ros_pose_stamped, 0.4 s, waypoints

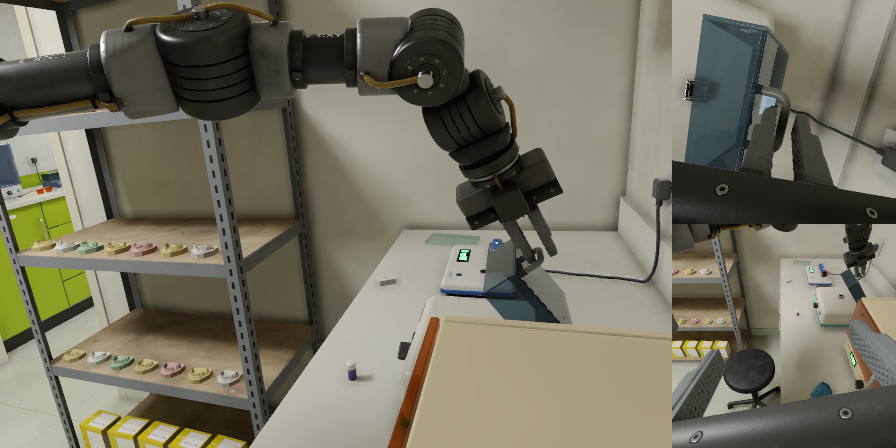R 383 -65 455, 2 95 -30, 97 5 23, 110. L 737 605 221, 41 25 -88, 91 0 42, 16. Camera 702 9 433, -36 89 -27, 93 35 -10
right_pose: {position: {x: 0.3826, y: -0.0646, z: 0.4552}, orientation: {x: -0.504, y: -0.630, z: -0.468, w: 0.360}}
right_gripper: {position: 0.1100}
left_pose: {position: {x: 0.7373, y: 0.6050, z: 0.2208}, orientation: {x: 0.665, y: 0.705, z: 0.239, w: 0.065}}
left_gripper: {position: 0.0157}

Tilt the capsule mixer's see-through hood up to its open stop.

right_pose: {position: {x: 0.3815, y: -0.0646, z: 0.4556}, orientation: {x: -0.504, y: -0.630, z: -0.468, w: 0.360}}
left_pose: {position: {x: 0.6869, y: 0.5971, z: 0.2408}, orientation: {x: 0.664, y: 0.706, z: 0.238, w: 0.063}}
